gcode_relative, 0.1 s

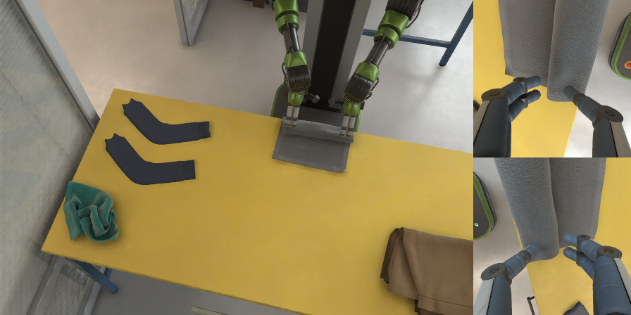R 446 -95 864, 39 -1 -92, 92 0 39, 32, tips 0 -25 145, 12 24 147, -12 24 146. L 448 110 864, 39 0 -92, -92 0 -39, 32, tips 0 25 145, 12 -24 147, -12 -24 147. Base. Camera 1405 -36 2328, -45 -14 -88, -23 97 -3

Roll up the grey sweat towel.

T1 G91 G1 X-3.0 Y0.4 Z0.1 A-0.3 B-1.6 C0.0 S32.0
T2 G91 G1 X-3.6 Y0.3 Z0.2 A0.3 B-1.3 C0.0 S32.0
